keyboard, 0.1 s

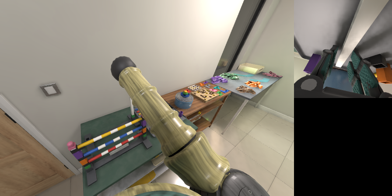R 227 708 740, 49 79 36, -59 0 81, 35. Base. Camera 745, 0 57 82, 100 0 0

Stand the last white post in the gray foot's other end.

> x23
